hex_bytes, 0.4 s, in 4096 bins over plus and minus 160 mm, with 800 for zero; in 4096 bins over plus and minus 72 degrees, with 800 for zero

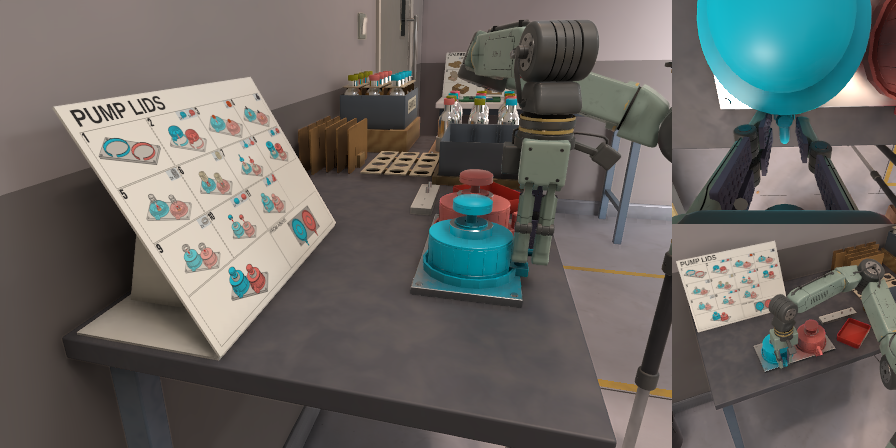R 255 260 595, 0 100 0, 32 0 95, 24. Base. Camera 315, -1 35 94, 100 2 0

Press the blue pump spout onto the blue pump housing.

7DD80559980E7FD800947800800800
